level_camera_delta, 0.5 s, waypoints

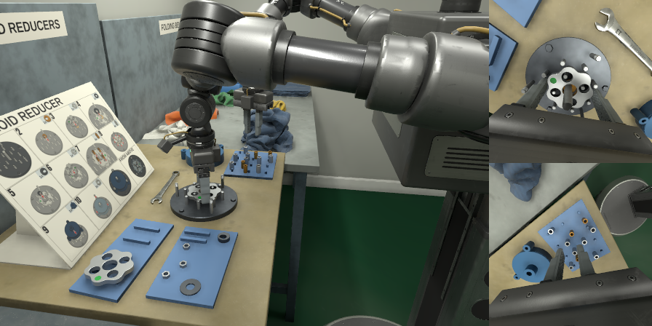R 25 349 966, 0 100 0, 86 0 -51, 25. L -104 419 728, 0 100 0, -23 0 97, 84. Base. Camera 1306, 0 43 90, 100 0 0

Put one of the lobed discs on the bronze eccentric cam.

R500500500 L501505500500500500488 B500500500
